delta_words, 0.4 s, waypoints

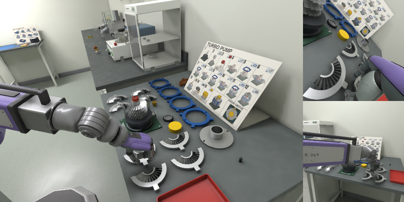R -77 472 373, 4 99 -12, 93 0 36, 12, tips 15 26 122, 15 69 123, 6 36 87, -8 31 78, -19 32 71. Base. Camera 516, -6 54 84, 99 11 0

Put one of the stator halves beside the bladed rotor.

R down 28 away 1 tipaway 0 close 12t500503500i500496500m500501500r499500500l501500500 B500500500
